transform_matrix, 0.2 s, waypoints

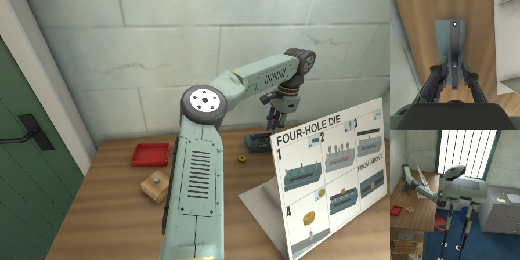R 771 -298 976, 0 0 -100, -99 -13 0, 30. Base. Camera 243 1 1353, 81 1 -59, 1 -100 0
matrix: 0.131 -0.991 -0.003 0.771 -0.991 -0.131 0.003 -0.298 -0.003 0.002 -1.000 0.976; gripper: 0.030
base: 0.000 0.000 0.000

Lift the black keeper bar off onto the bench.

matrix: 0.131 -0.991 -0.002 0.771 -0.991 -0.131 0.002 -0.298 -0.002 0.002 -1.000 0.963
